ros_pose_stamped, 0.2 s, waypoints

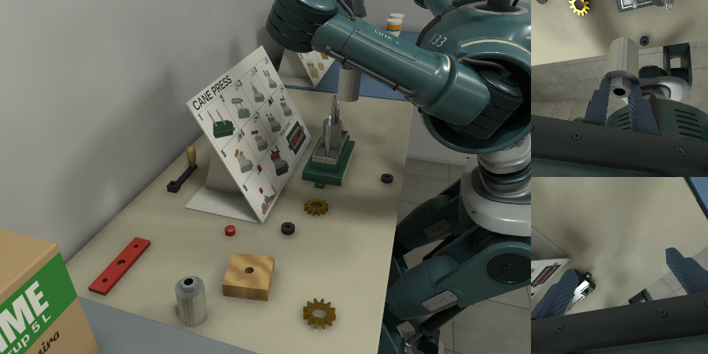R 371 -342 253, 0 0 -100, -50 -86 0, 110. L 284 39 307, -34 17 -92, -43 -90 -1, 24. Base. Camera 157 903 570, 30 -78 -55, -94 -34 -2
right_pose: {position: {x: 0.3713, y: -0.3417, z: 0.2528}, orientation: {x: -0.965, y: 0.261, z: -0.001, w: 0.002}}
right_gripper: {position: 0.1100}
left_pose: {position: {x: 0.2844, y: 0.0387, z: 0.3068}, orientation: {x: -0.957, y: 0.216, z: 0.189, w: 0.046}}
left_gripper: {position: 0.0238}
base: {forward: 0.0000, left: 0.0000, turn_left: 0.000}

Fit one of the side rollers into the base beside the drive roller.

right_pose: {position: {x: 0.3707, y: -0.3416, z: 0.2522}, orientation: {x: -0.965, y: 0.261, z: -0.001, w: 0.003}}
left_pose: {position: {x: 0.3185, y: -0.0553, z: 0.3068}, orientation: {x: -0.920, y: 0.342, z: 0.182, w: 0.066}}
left_gripper: {position: 0.0118}
base: {forward: -0.0005, left: 0.0003, turn_left: 0.000}
